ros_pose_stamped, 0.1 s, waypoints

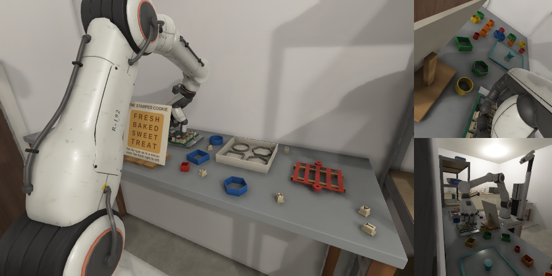R 616 238 846, -7 -13 -99, 5 99 -13, 0, tips 24 51 155, 26 80 157, 9 64 89, -14 61 79, -31 60 72. Base. Camera -25 -268 1189, 81 44 -39, 47 -88 -2
pose: {position: {x: 0.6160, y: 0.2383, z: 0.8458}, orientation: {x: -0.025, y: -0.997, z: 0.064, w: 0.031}}
gripper: {position: 0.0002}
thumb: {thumb_x: 0.0245, thumb_y: 0.0507, thumb_z: 0.1547}
index: {index_x: 0.0258, index_y: 0.0801, index_z: 0.1567}
middle: {middle_x: 0.0094, middle_y: 0.0644, middle_z: 0.0887}
ring: {ring_x: -0.0142, ring_y: 0.0609, ring_z: 0.0794}
little: {little_x: -0.0311, little_y: 0.0599, little_z: 0.0720}
base: {forward: 0.0000, left: 0.0000, turn_left: 0.000}

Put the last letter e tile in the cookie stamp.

pose: {position: {x: 0.6155, y: 0.2381, z: 0.8467}, orientation: {x: -0.025, y: -0.997, z: 0.064, w: 0.031}}
gripper: {position: 0.0000}
thumb: {thumb_x: 0.0245, thumb_y: 0.0547, thumb_z: 0.1527}
index: {index_x: 0.0268, index_y: 0.0771, index_z: 0.1558}
middle: {middle_x: 0.0094, middle_y: 0.0638, middle_z: 0.0896}
ring: {ring_x: -0.0146, ring_y: 0.0606, ring_z: 0.0794}
little: {little_x: -0.0303, little_y: 0.0595, little_z: 0.0725}
base: {forward: -0.0004, left: 0.0001, turn_left: 0.000}
